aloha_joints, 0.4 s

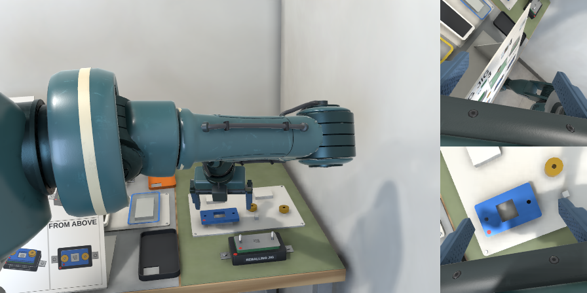R joints 29 83 -52 111 -130 52 56, 440 -444 909, 46 -13 -88, -26 -96 0, 110. L joints 73 33 -45 102 -72 87 5, 426 35 1211, -10 -73 -68, -87 -26 41, 110. Torso joints 464. Base. Camera -497 -271 1435, 91 -17 -37, -20 -98 -4
[1.277, 0.574, -0.786, 1.776, -1.256, 1.521, 0.082, 1.00, 0.500, 1.444, -0.914, 1.935, -2.266, 0.904, 0.974, 1.00, 0.464, 0.000, 0.000, 0.000]

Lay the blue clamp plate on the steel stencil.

[1.277, 0.574, -0.786, 1.776, -1.256, 1.521, 0.082, 1.00, 0.481, 1.431, -0.928, 1.888, -2.269, 0.744, 0.804, 1.00, 0.464, 0.000, 0.000, 0.000]
